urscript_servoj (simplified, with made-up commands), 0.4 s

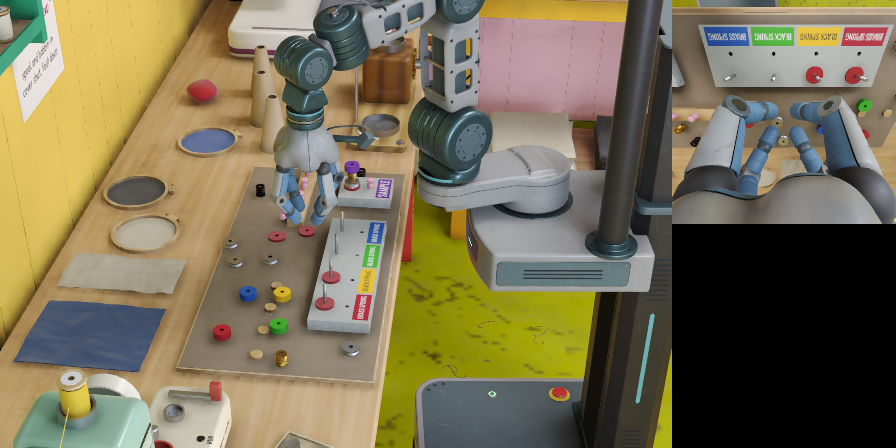R joints -17 -19 -4 112 0 72 -3, 462 226 129, 0 0 -100, 78 63 0, 29, tips 0 -24 157, 24 0 157, 0 24 157, -24 0 158. Torso joints 531. Base. Camera 366 1797 1096, 3 -84 -54, -100 -2 -1
servoj([-0.2935, -0.3373, -0.0717, 1.9623, -0.0029, 1.2481, -0.0469])
rq_move(209)
set_thumb([0.000, -0.024, 0.157])
set_index([0.024, 0.000, 0.157])
set_middle([0.000, 0.024, 0.157])
set_ring([-0.024, 0.000, 0.158])
set_torso([0.531])
set_base([0.000, 0.000, 0.0000])

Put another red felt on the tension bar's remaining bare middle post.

servoj([-0.1210, -0.2916, -0.0050, 1.9476, 0.0051, 1.1983, -0.2722])
set_thumb([0.000, -0.023, 0.157])
set_base([0.000, 0.000, -0.0005])
